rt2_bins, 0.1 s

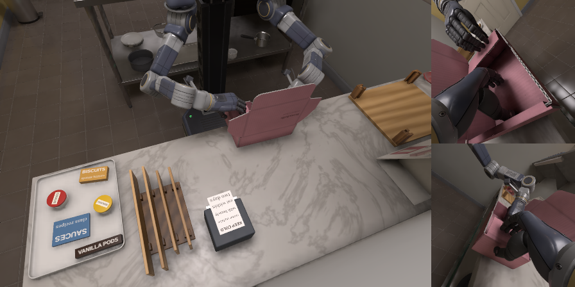R 503 -136 903, 1 36 -93, 3 93 36, 44, tips 15 17 124, 21 76 126, 4 77 125, -13 77 122, -28 79 109. L 553 17 837, 15 -2 -99, 4 100 -1, 74, tips 14 -1 124, 20 -91 125, 4 -90 125, -13 -92 122, -28 -93 108. Base. Camera 1029 -406 1567, -52 20 -83, 33 94 3

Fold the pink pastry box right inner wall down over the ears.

0 128 127 121 114 129 128 135 128 128 128 128 128 128 128 128 128 128 128 128 128 128 128 128 128 128 128 128 128 98 128 129 128 128 127 128 128 128 128 128 128 128 128 128 128 128 128 128
